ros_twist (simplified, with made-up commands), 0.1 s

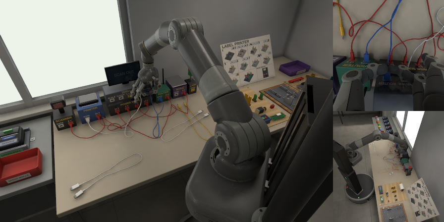R 616 -421 103, 3 6 -100, 59 80 7, 0, tips 0 -13 159, 30 95 176, 0 8 161, -30 97 176. Base. Camera 54 460 816, 35 -69 -63, -90 -44 -2

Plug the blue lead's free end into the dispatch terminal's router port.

twist: {linear: {x: 0.000, y: 0.000, z: 0.000}, angular: {x: 0.00, y: 0.00, z: 0.00}}
gripper: {position: 0.003}
thumb: {thumb_x: 0.000, thumb_y: -0.045, thumb_z: 0.010}
index: {index_x: 0.000, index_y: 0.066, index_z: -0.043}
middle: {middle_x: 0.000, middle_y: 0.070, middle_z: 0.015}
ring: {ring_x: 0.000, ring_y: 0.065, ring_z: -0.043}
cmd_vel: {linear: {x: 0.000, y: 0.000}, angular: {z: 0.00}}
